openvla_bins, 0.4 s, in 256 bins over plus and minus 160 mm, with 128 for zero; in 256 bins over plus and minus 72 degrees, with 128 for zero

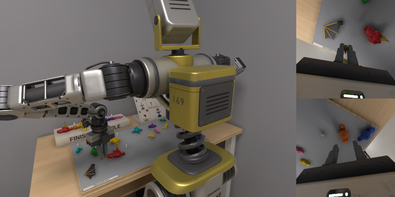R 235 176 981, 4 96 27, 93 7 -37, 42. L -198 251 739, 4 96 27, 69 -22 69, 11. Base. Camera 516, -4 -96 -27

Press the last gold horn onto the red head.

128 128 128 128 128 128 98 160 97 184 128 128 128 0 128 128 128
